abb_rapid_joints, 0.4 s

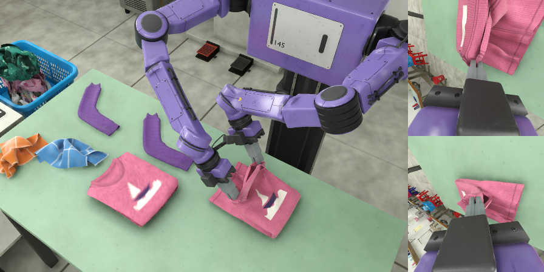R joints 85 29 67 89 -51 -45 52, 487 7 903, -7 57 -82, -1 -82 -58, 3. L joints 87 -7 62 95 -53 -123 144, 338 9 902, 14 58 -81, -1 -81 -58, 3. Torso joints 840. Base. Camera 1014 258 1835, -54 -36 -76, -55 84 0
T_ROB_R: MoveAbsJ [84.9,29.1,66.8,89.2,-51.1,-44.8,52.2], vmax, fine, tool0;
T_ROB_R: g_MoveTo 3.2;
T_ROB_L: MoveAbsJ [87.2,-7.4,61.8,94.7,-52.9,-122.5,143.6], vmax, fine, tool0;
T_ROB_L: g_MoveTo 3.1;
Set_torso [840.2];
Set_base [0.0,0.0,0.0];

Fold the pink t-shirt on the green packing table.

T_ROB_R: MoveAbsJ [76.0,33.1,71.1,86.1,-50.2,-43.3,41.7], vmax, fine, tool0;
T_ROB_R: g_MoveTo 1.0;
T_ROB_L: MoveAbsJ [79.2,-14.6,59.3,81.7,-53.7,-126.3,142.6], vmax, fine, tool0;
T_ROB_L: g_MoveTo 0.9;
Set_torso [842.2];
Set_base [0.2,0.0,0.0];
